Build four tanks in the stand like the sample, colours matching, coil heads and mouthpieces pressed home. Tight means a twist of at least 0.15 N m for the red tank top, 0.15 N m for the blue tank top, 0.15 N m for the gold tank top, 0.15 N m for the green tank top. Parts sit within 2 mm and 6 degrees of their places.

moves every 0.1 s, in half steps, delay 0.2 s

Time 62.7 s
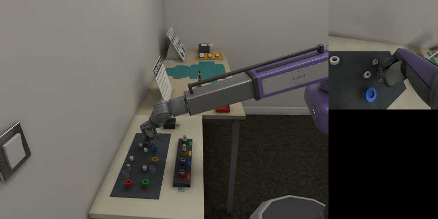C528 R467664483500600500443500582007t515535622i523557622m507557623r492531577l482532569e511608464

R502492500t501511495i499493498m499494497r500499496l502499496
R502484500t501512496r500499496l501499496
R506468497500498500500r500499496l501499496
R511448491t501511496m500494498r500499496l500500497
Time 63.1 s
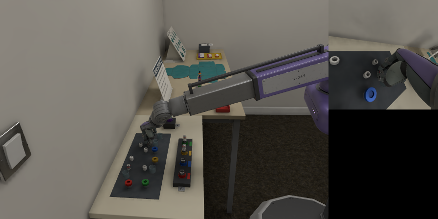C528 R467664483500600500443500582006t515536622i524556622m506557622r492530573l484531564e511608464

R525442479500494502500r500499496l500500497
R540450464500490502500r500499496
R558466446500484500500r500499496l500500498
R570482431500482500500
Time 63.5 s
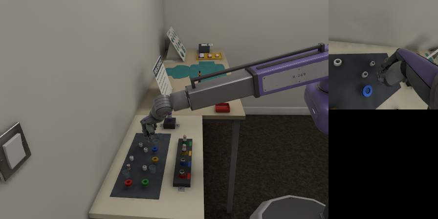C528 R469656481500600500441500581005t515536622i524556622m506557622r492529569l484530560e513601462

R577494424500480500500
R581498421500478500500r500501498l500501499
R581498421498478498500t502512495i498493498
R581498421498478498500t502511496r500501498
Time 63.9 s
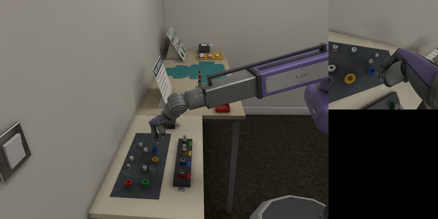C528 R483652466499600501431499572005t515536622i524556622m506557623r492528566l483530557e532597450

R575498426498480500500t502513495m499493497r500501498
R566498435498484500500t502515494i499492497
R550498451498488500500t502517493m499492496
R534500468500492500500i498491497l501500501
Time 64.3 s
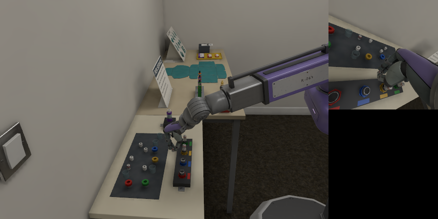C528 R498652451499600500421499561005t515536622i523556621m506556622r492529564l483531556e548596441

R518500482500494500500t501511496i498494498m500495498
Rm501496498
R502498500
hold
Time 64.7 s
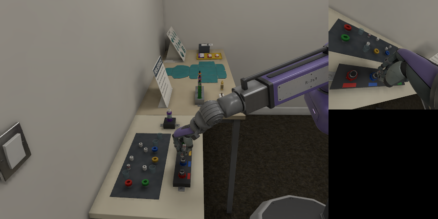C528 R504652444499600501418499557005t515536621i524556622m505556622r493529564l483531556e553596438

hold
hold
R502506500502500498500
R504512500504500496500
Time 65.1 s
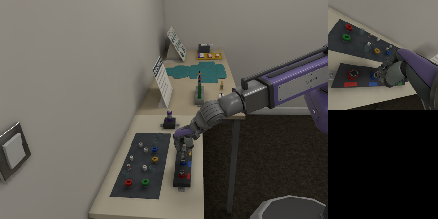C528 R504652444500600500418500557005t515536621i524556621m507556622r493529564l483531556e553596438

R504514500
R502512500
R502510502
R502506502
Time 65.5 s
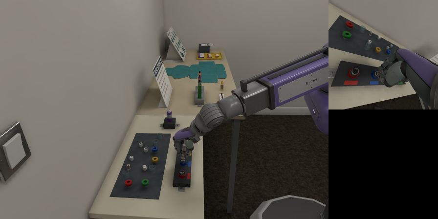C528 R505654444501600502418500557005t515536621i524556621m507556622r493529564l483531557e553598437

hold
R500498502t501512496i498492498m499494498
Rt501514495i498491497m499493497
Rt502516494i498490497
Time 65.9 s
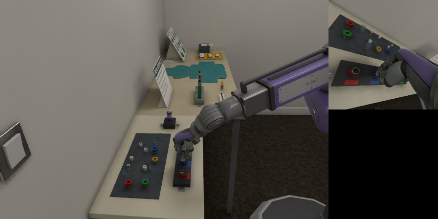C528 R505655444501600502418500557005t515536621i524556621m507556622r493529564l483531557e553599437

Rt501511496i499493498m500496498
hold
hold
Rt501506498i499497499m500498499
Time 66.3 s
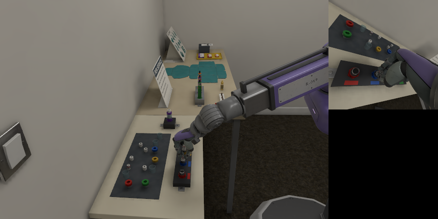C528 R504655444501600502418500557005t515536622i524556621m506556622r493529564l483531557e552599437

Rt500501500i499500500m500499500r500500499l500500499
Rt500499500i500501500m500501500r500500499l501500500
Rr499500500l500500501
Rt500499499i500501500m500501499r500500501l500500501
Rt500499500m500502500
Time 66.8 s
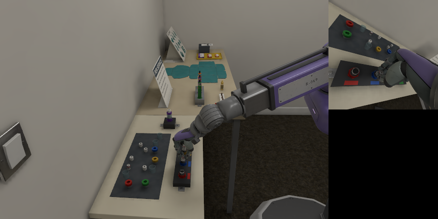C528 R504655444501600502418500557007t515534622i524557622m506557623r493529564l483531556e552599437

Rt500495500i500505501m500506500
Rt500492500i500512501m500511500r499501505l500500506
Rt500492500i500512501m500510500r499501506l500499507
Rt500496500i500507500l500500506
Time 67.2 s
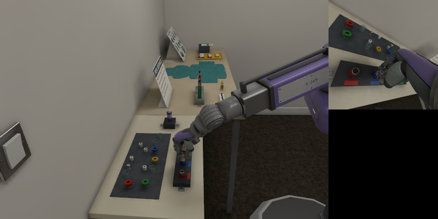C528 R504655444501600502418500557011t515532622i524559622m506559622r493529565l483531557e552599437

Rr500501503l500500506
Rr500501503l500502508
R502494500r500501503
R502484500r499501503l500502504
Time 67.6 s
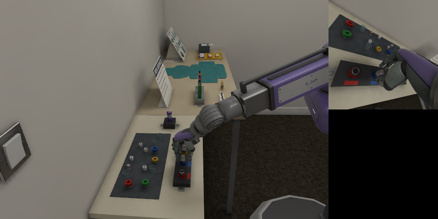C528 R504655444501600502418500557029t515525622i524570623m506569622r492530572l482531564e552599437

R496476502r499500502l500501502
R488472503r500500502
R468478502
R445488502r500500501
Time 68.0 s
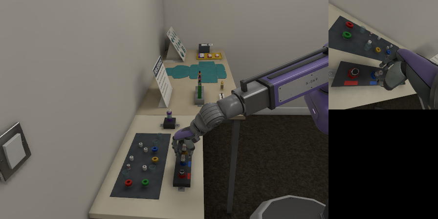C528 R504652444501600502418500557029t515526622i524569623m506569622r491532577l481532570e551596437

R419496501498498502500
R399498501498496502500
R387498501
R383498501
